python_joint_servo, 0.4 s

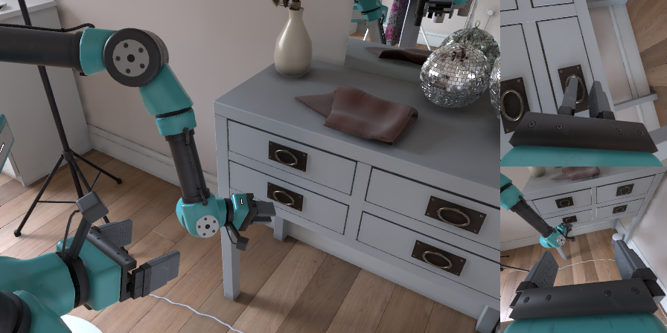R joints 39 37 130 105 57 -8, 464 -305 860, 77 55 -30, 60 -80 7, 94. L joints -11 93 79 20 -70 50, 737 36 573, 97 6 -25, -26 27 -93, 22. Camera 515 -730 1290, 18 79 -58, 97 -22 0
right.servo_j([0.683, 0.643, 2.272, 1.838, 1.000, -0.143])
right.gripper.move(0.094)
left.servo_j([-0.197, 1.618, 1.385, 0.355, -1.219, 0.870])
left.gripper.move(0.022)

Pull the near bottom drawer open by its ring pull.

left.servo_j([-0.169, 1.618, 1.356, 0.331, -1.188, 0.861])
